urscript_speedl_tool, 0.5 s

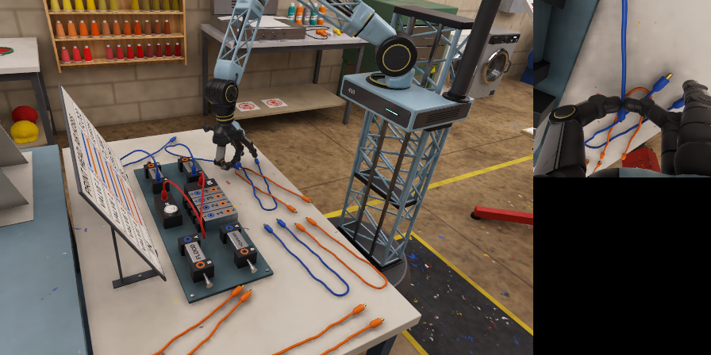R -69 709 1167, 15 99 -3, 52 -5 85, 0, tips 0 -12 157, 30 105 172, 0 11 159, -30 109 168. Base. Camera 746, 4 54 84, 100 -8 0

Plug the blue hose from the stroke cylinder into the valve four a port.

speedl(in_tool([-0.001, 0.000, -0.002, 0.00, 0.00, 0.00]), a=5)
rq_move(255)
set_thumb([0.000, 0.000, -0.001])
set_index([0.000, -0.005, 0.002])
set_middle([0.000, 0.000, 0.000])
set_ring([0.000, -0.017, 0.009])
set_base([0.000, 0.000, 0.000])
